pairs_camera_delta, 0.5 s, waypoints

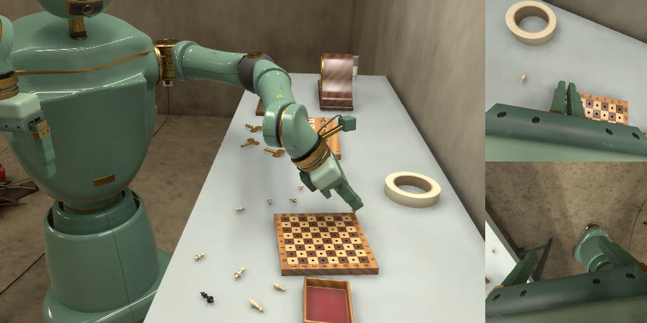R -371 8 680, 0 89 46, -97 -10 20, 110. L 214 76 792, 67 66 35, 1 46 -89, 6. Camera 1283, -1 -89 -46

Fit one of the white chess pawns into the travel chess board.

R: position x=+0 y=+0 z=+0 rotation rx=-0.1 ry=+0.0 rz=+0.0 | L: position x=-51 y=+2 z=-3 rotation rx=+1.9 ry=+15.3 rz=+15.1 grip=-6
